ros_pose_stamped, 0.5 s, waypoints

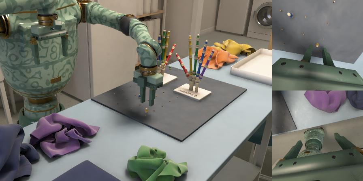R 381 -156 1040, 0 0 -100, 0 -100 0, 110. L 648 80 861, 1 0 -100, 100 0 1, 32. Base. Camera 1268 -737 1391, -58 70 -43, 76 65 2
right_pose: {position: {x: 0.3809, y: -0.1563, z: 1.0399}, orientation: {x: 1.000, y: 0.000, z: 0.000, w: 0.000}}
right_gripper: {position: 0.1100}
left_pose: {position: {x: 0.6476, y: 0.0799, z: 0.8610}, orientation: {x: 0.708, y: 0.706, z: 0.003, w: 0.001}}
left_gripper: {position: 0.0323}
base: {forward: 0.0000, left: 0.0000, turn_left: 0.000}

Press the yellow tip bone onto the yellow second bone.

right_pose: {position: {x: 0.3808, y: -0.1562, z: 1.0399}, orientation: {x: 1.000, y: 0.000, z: 0.000, w: 0.000}}
left_pose: {position: {x: 0.6477, y: 0.0783, z: 0.8326}, orientation: {x: 0.705, y: 0.709, z: 0.004, w: 0.007}}
left_gripper: {position: 0.0253}
base: {forward: 0.0000, left: -0.0001, turn_left: 0.000}
